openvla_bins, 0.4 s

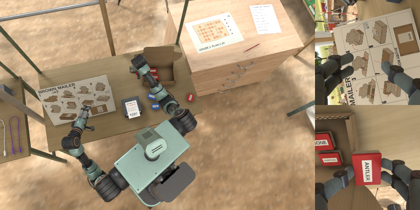R -130 -238 1644, -8 7 99, -99 6 -8, 38, tips 0 -28 145, 12 27 146, -12 27 146. L -408 39 1390, 13 -65 75, -20 72 66, 44, tips 0 31 145, 12 -30 147, -12 -30 146. Base. Camera 1601, 6 -32 -95

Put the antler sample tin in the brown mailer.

211 109 138 109 129 126 46 128 128 128 128 129 128 128 129 128 128 128 128 128 128 128 88 128 128 128 128 128 128 128 128 128 128 128 128
